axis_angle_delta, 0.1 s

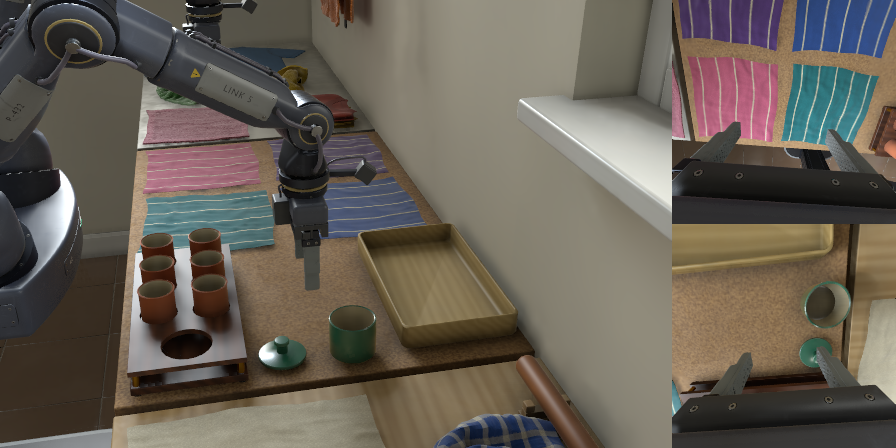R 536 -257 115, -1 0 -100, 0 -100 0, 83. L 435 286 244, 0 0 -100, 0 -100 0, 110. Base. Camera 399 -1222 676, 17 88 -45, 98 -19 -1

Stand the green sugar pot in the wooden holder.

right position: 1.9 -2.4 -0.1; rotation: -0.90 -0.39 0.18 0.1
left position: 0.0 0.0 0.0
base: 0.0 0.0 0.0
